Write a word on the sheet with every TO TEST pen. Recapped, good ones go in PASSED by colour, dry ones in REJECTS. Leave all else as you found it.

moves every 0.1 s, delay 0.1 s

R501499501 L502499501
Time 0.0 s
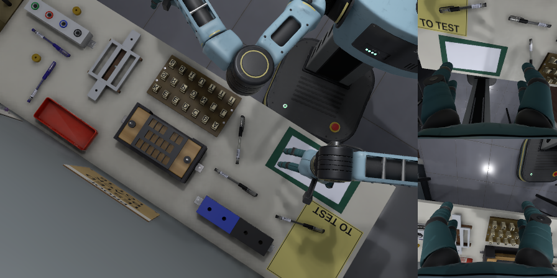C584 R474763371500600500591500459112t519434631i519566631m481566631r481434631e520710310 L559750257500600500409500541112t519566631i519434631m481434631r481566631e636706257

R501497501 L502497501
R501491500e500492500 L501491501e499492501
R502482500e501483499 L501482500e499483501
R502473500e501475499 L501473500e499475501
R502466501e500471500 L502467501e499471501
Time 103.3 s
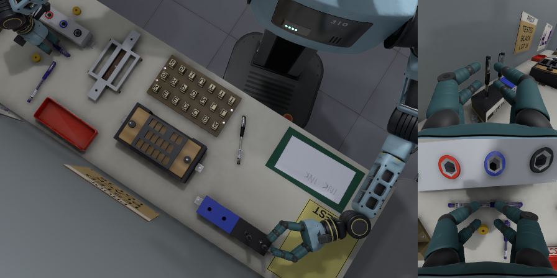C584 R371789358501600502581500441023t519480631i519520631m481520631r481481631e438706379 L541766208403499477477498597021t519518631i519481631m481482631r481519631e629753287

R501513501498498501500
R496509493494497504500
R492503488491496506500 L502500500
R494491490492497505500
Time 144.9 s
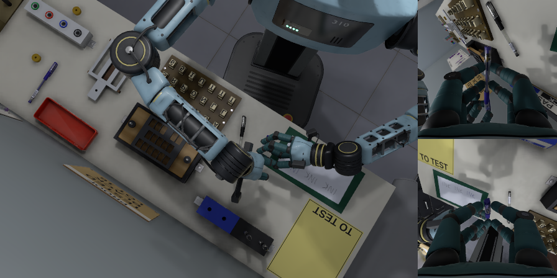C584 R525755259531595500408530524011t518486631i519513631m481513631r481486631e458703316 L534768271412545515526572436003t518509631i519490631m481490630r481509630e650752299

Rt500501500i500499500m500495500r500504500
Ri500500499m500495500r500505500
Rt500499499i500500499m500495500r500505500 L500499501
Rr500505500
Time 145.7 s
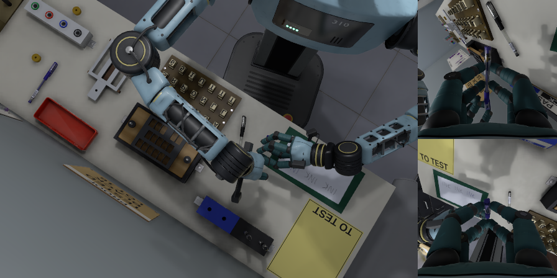C584 R525755259531595500408530524005t518489631i519511631m481506631r481494631e458703316 L534768271412545515526572436003t518509631i519490631m481490630r481509630e650752299

hold
R500500503497503500500t500521488i500467479m500471479r500529480 Lt500475486i500539470m500538472r500464472
R501500504494506499500t500527483i500460470m500464470r500536471 Lt500474485i500540468m500539470r500463470
R502502506494506499500i500460469m500464469r500536470
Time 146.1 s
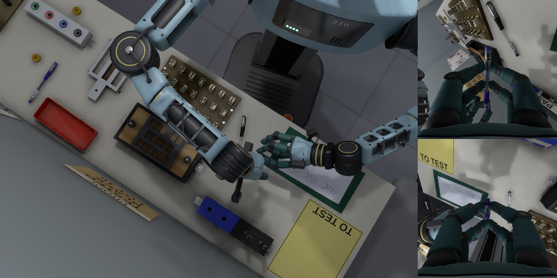C584 R525755259531595499408530524004t518490630i519510631m481505630r481494630e458703317 L534768271412545515526572436003t518509631i519491631m481490630r481509630e650752299

R502503508496504499500
R503505509r500536470
R504505509
R505506510
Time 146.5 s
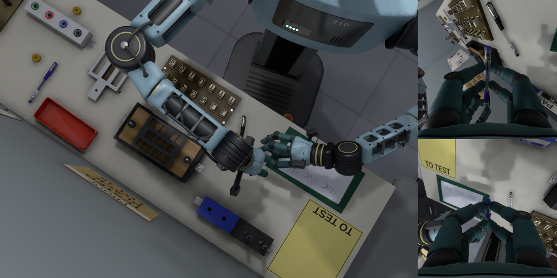C584 R526756260531595492410532528003t518491630i519510631m481504630r481495630e455704319 L534768271412545515526572436003t518509631i519491631m481490630r481509630e650752299

R506507511
hold
hold
R502502504 Lt500471481i500539469r500463471
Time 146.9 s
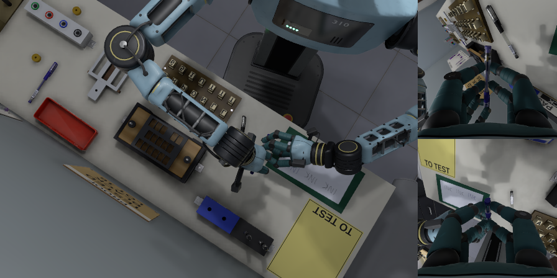C584 R527757262531595491410533528003t519491630i519510631m481504630r481495630e454704320 L535769272412546516526572436003t519509631i519491631m481490630r481509630e650752299

R500499500
R499497497
R498496496
R498497497
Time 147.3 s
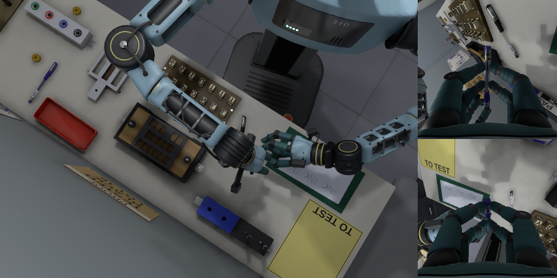C584 R526756261531595491410533528003t519491630i519511631m481504630r481495630e455704320 L534768272412545516526572435002t519509630i519490631m481490630r481509630e650752299

hold
hold
hold
Rt500521488i500467479m500471479r500529479 Lt500474484i500537472m500536474r500466474
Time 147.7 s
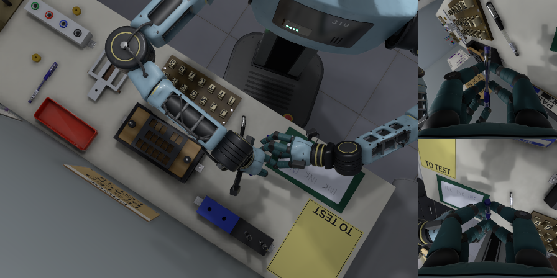C584 R526756260532595492410532528004t518491630i519511631m481505630r481495630e455704319 L534768271412545515526572435003t519509630i519490631m481490630r481509630e650752299

Rt500507497i500488495m500489495r500511495 Lt500478487i500533478m500532479r500470480
Rt500499500i500501500m500501500r500499500 Lt500480489i500529481m500528483r500474483
Rt500497500i500503500m500503500r500497500 Lt500482491i500527484m500525486r500476486
Rt500496500i500505500m500504500r500495500 Lt500483492i500525486m500523487r500478487
Rm500503499 Lt500484492i500524487m500522488r500479488
Rt500498500i500502500 Lt500485493i500522488m500521489r500480489
Rm500506500r500496500 Lm500520490r500481490
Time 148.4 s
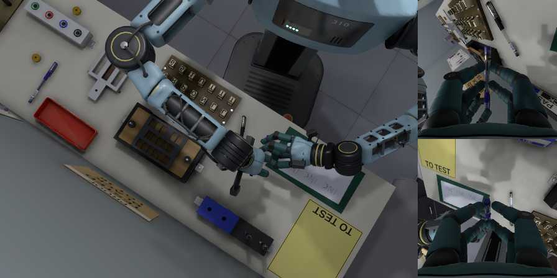C584 R526756260532595492410532528012t518487630i519515631m481508630r481490630e455704319 L534768271412545515526572436003t519509631i519490631m481490630r481509630e650752299

Rt500498501i500501500m500507501r500495501 L500499502501500500500t500486493i500521489
Rt500498501m500507501r500495501 L500495504506498499500t500486494m500519491r500482491
Rt500498501 L499491506513496497500
L498485509521494494500
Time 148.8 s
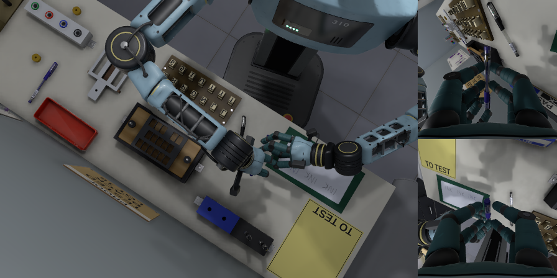C584 R526756260532595492410532528015t518485631i519516631m481514631r481486631e455704319 L534767271412545516526573437004t519510631i519490631m481489630r481509630e650752299

R500499501t500499500r500498500 L497481510526492492500t500486494i500520490
L496478509529491491500
Rr500499500 L495478507530491491500m500518491e486503489
L495479506526492493500
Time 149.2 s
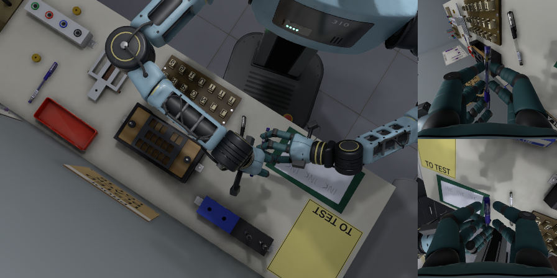C584 R526755260532595492410532528017t518483631i519517631m481517631r481483631e455704319 L533762274414548521537584461004t519510631i519490631m481489631r481510630e648751296

Rt500505500i500495500m500495500r500505500 L496483504521494494500
L497489503513496496500
Rt500505500i500495500r500505500 L499495502507498498500
Rt500505500i500495500m500495500r500505500 L500498501
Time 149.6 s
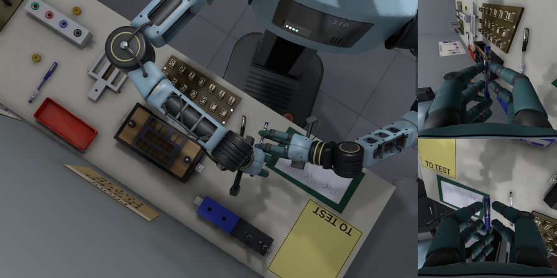C584 R526755260532595492410532528011t518487631i519514631m481514631r481486631e455704319 L532756275417548526546588487004t519510631i519490631m481489631r481510630e644752293

Rt500501500i500495500m500500501r500505500
Rt500503498i500495498m500496498r500504498
Rt500507496i500488494m500488494r500511494
Rt500512494i500482490m500482491r500518491
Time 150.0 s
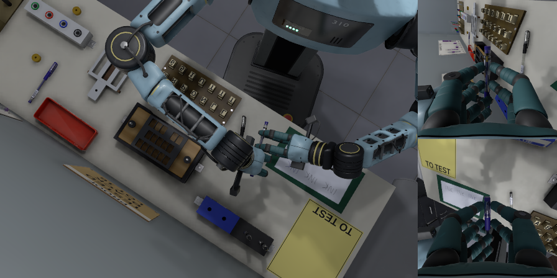C584 R526755260532595492410532528007t518488631i519511632m481512631r481488632e455704319 L532756275417548527547588489004t519510631i519490631m481489631r481509630e643752293

Rt500513494i500481490m500481491r500519490
Rt500512495m500482492
Ri500482491
Rr500518491
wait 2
Lt500493497i500510496m500510496r500491496
Lt500499500i500499500m500501500r500501500
Lt500502500i500498500m500498500r500502500
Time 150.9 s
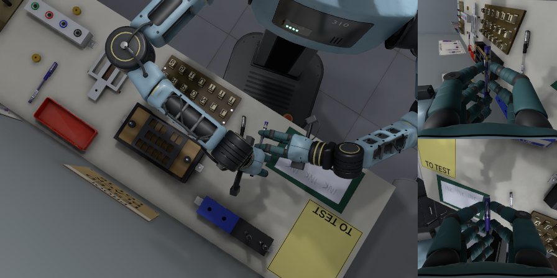C584 R526755260532595492410532528005t518490630i519510631m481511631r481489631e455704319 L532756275417548527547588489005t519510631i519489631m481489631r481510630e643752293

Lt500504500i500496500m500496500r500504500
Lt500508499i500494499m500493499r500508500
Lt500508500i500494500m500493500
Lt500505500i500496500m500496500r500505501
Lt500501500m500499500
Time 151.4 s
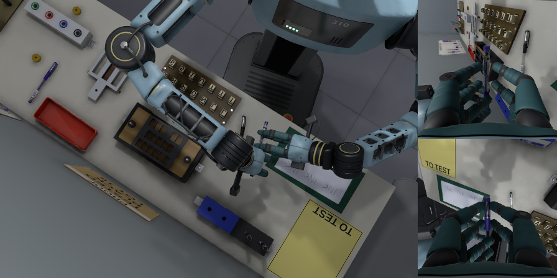C584 R526755260532595492410532528005t518490630i519510631m481511631r481489631e455704319 L532756275417548527547588489018t519517631i519483631m481482631r481516631e643752293

L504497500
L510494498
R498499498497500500500 L517490496
R495498493493500501500 L521488495
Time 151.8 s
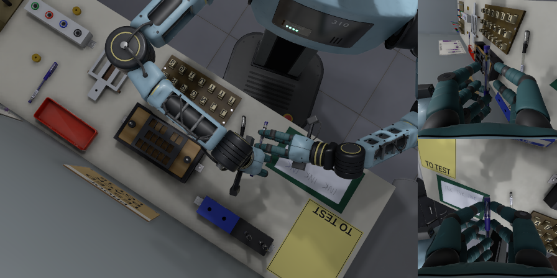C584 R526755260532595492410533528005t518490630i519510631m481511631r481489631e455704319 L533755275417548527547588489021t519519631i519482631m481481631r481519631e644752293

R491496484485499502500 L518490496
R485494474476498504500 L511493498
R481492465468497506500e489498513
R478492460464497508500e489497513
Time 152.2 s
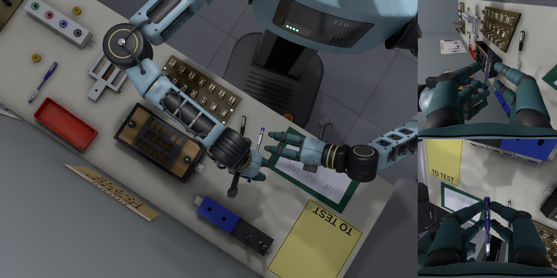C584 R523755255530593479409534522004t518490630i519510631m481511631r481489631e453704321 L539752273417548527547588489021t519519631i519482631m481481631r481519631e649749293

R476491457462497510500
R476491456462498512500
R477491455462498514500
R477492456462499515500e500526506
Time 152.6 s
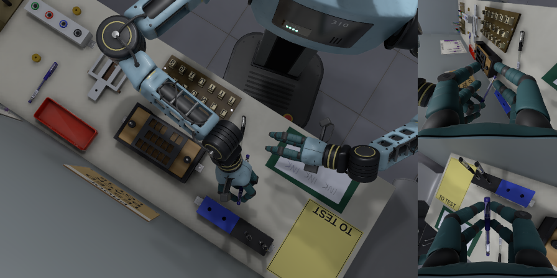C584 R515752240521580444405529506004t518490630i519510631m481511631r481489631e450704325 L539752273417548527547588489021t519519631i519482631m481481631r481519631e649750293

R478492457462500516500e504542507
R478493457463502516500e510552506
R481498464469503515500e514554506
R486506474477503511500e516548506
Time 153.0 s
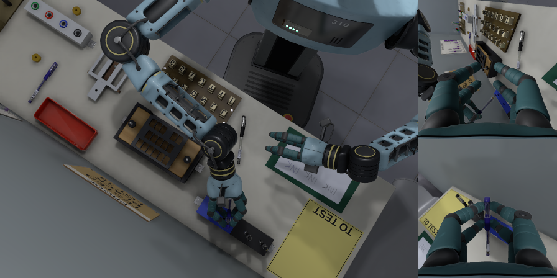C584 R507749224509553416401512497004t518490630i519510631m481511631r481489631e451714327 L539752273417548527547588489021t519519631i519482631m481481631r481519631e649749293

R491513485485502507500e515541507
R495519493491502504500e514535508
R497518498e512527507
R498512500
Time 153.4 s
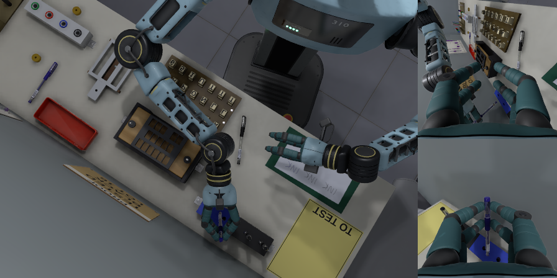C584 R503752217503536407400501498004t518490630i519510631m481511631r481489631e455728329 L539752273417548527547588489021t519519631i519482631m481481631r481519631e649749293

hold
hold
hold
hold
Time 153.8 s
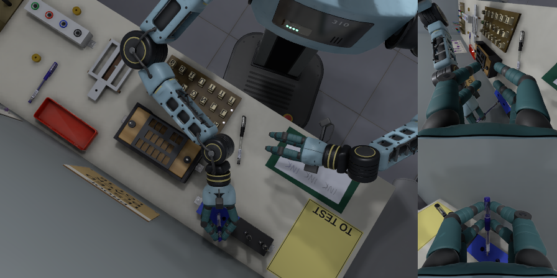C584 R503755217502534406400500498004t518490630i519510631m481511631r481489631e457732331 L539752273417548527547588489021t519519631i519482631m481481631r481519631e649749293

R504501499
R508503497499500500500e509510497
R511504495498500500500e513514496
R512504495e514515497
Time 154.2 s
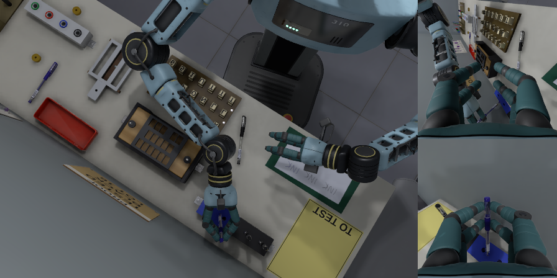C584 R504755216501534406400500498004t518490630i519510631m481511631r481489631e458733330 L539752273417548527547588489021t519519631i519482631m481481631r481519631e649749293

R508505496498500500500e513513499
R504506498e510512501
R501506500e508511503
R501505501e506510503
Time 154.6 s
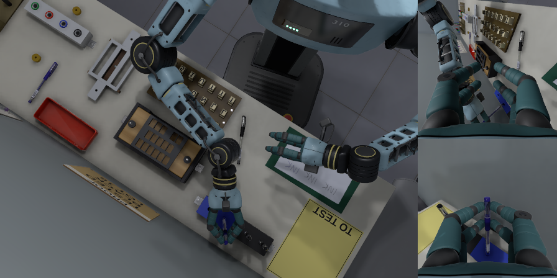C584 R506758214502532405400500498004t518490630i519510631m481511631r481489631e463739330 L539752273417548527547588489021t519519631i519482631m481481631r481519631e649749293

R500503501
hold
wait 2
Rt500511496m500482491
R500500500e505504501
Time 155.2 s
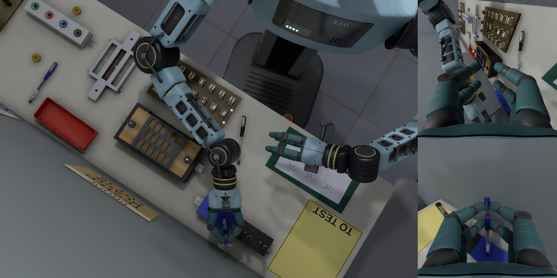C584 R506758214502532405400500498004t518490630i519510631m481511631r481489631e464740330 L539752273417548527547588489021t519519631i519482631m481481631r481519631e649749293

R500499499499500500500e507507502
R501499499497500499500e509511503
R501499503493500499500e510518511
R500499509489500499500e514526521
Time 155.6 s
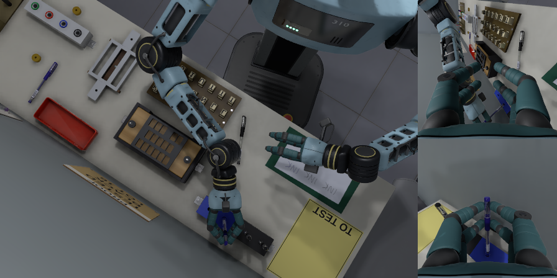C584 R507758214502530405400501498005t518489631i519510631m481511630r481489631e466743332 L539752273417548527547588489021t519519631i519482631m481481631r481519631e649749293

R500499516484500499500e520534531
R500499521481500499500e528539540
R500500523479500500500e540543546
R499502524479501500500e552541547
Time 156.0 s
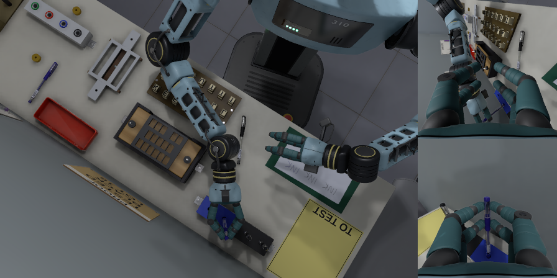C584 R507758217502517401400501498005t518489631i519510631m481511630r481489630e471751340 L539752273417548527547588489021t519519631i519482631m481481631r481519631e649749293

R498504518485501500500e545530536
R498504512e530517521
hold
R499500502
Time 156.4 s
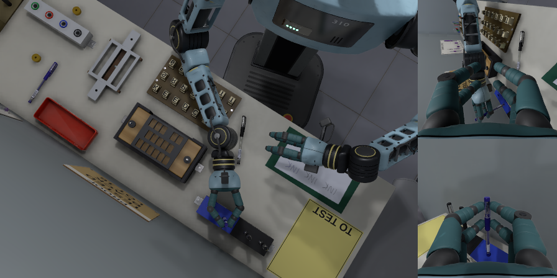C584 R507758223502499400400501498005t518489631i519510631m481511630r481489630e484762352 L539752273417548527547588489021t519519631i519482631m481481631r481519631e649749293

hold
hold
hold
R500504501
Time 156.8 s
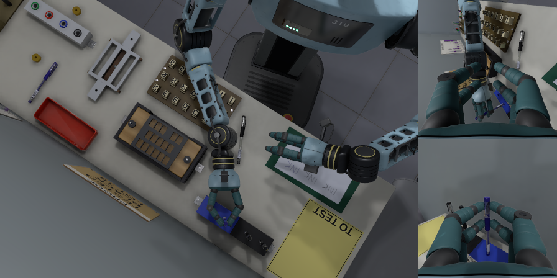C584 R506758223502498400400501498005t518489631i519510631m481511630r481489630e485763352 L539752273417548527547588489021t519519631i519482631m481481631r481519631e649749293

R500509501
R500514502e522507505
R500516502e527507506
R500516502
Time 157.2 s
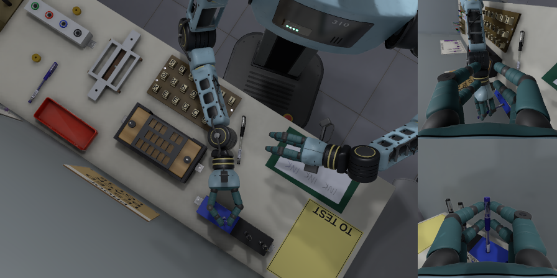C584 R506761223502498400400501498005t518489631i519510631m481511630r481489630e488764353 L539752273417548527547588489021t519519631i519482631m481481631r481519631e649749293

R500516502t500508496i500486493m500486493r500514494
R500512502t500503499i500495498m500495498r500505498
Rt500499500i500501500m500501500r500499500
Rt500497500i500503500m500503500r500497500
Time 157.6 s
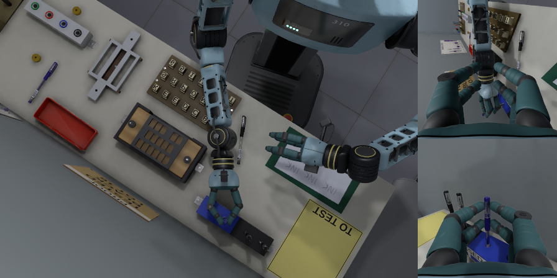C584 R506766224502498400400501498006t518489631i519511631m481511631r481489631e497765355 L539752273417548527547588489021t519519631i519482631m481481631r481519631e649749293

Rt500495500i500505500m500505500r500495500
Rt500493500i500507500m500507500r500493500
Rt500495500i500505500m500505500r500495500
hold
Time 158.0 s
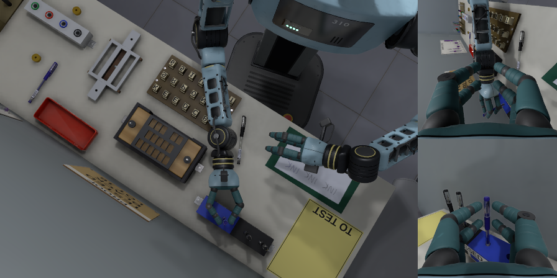C584 R506767224502498400400501498018t518483631i519517631m481517631r481483631e498766355 L539752273417548527547588489021t519519631i519482631m481481631r481519631e649749293

hold
hold
hold
hold
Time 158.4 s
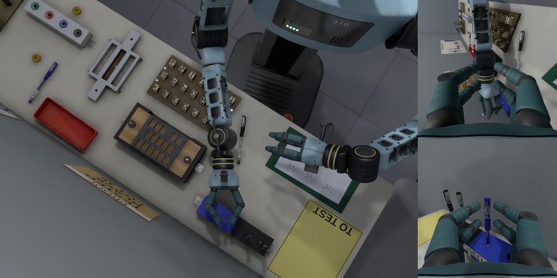C584 R506767224502498400400501498021t518481631i519518631m481519631r481481631e498766355 L539752273417548527547588489021t519519631i519482631m481481631r481519631e649749293

hold
hold
hold
hold
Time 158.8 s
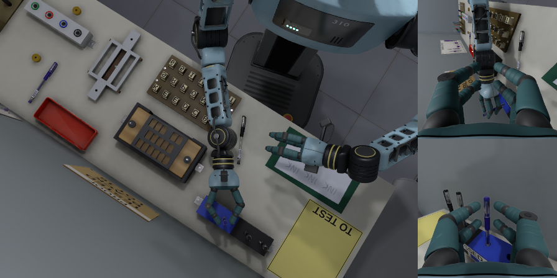C584 R506767224502498400400501498021t518481631i519518631m481519631r481481631e498766355 L539752273417548527547588489021t519519631i519482631m481481631r481519631e649749293

hold
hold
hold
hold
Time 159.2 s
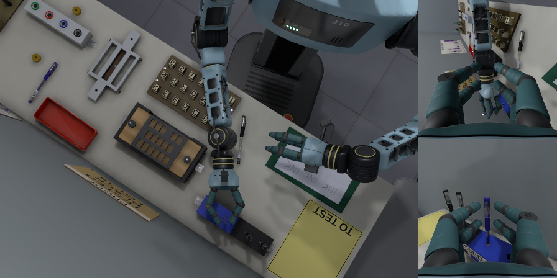C584 R506767224502498400400501498021t518481631i519518631m481519631r481481631e498766355 L539752273417548527547588489021t519519631i519482631m481481631r481519631e649749293

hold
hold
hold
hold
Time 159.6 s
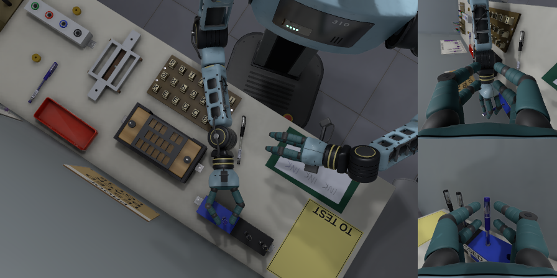C584 R506767224502498400400501498021t518481631i519518631m481519631r481481631e498766355 L539752273417548527547588489021t519519631i519482631m481481631r481519631e649749293

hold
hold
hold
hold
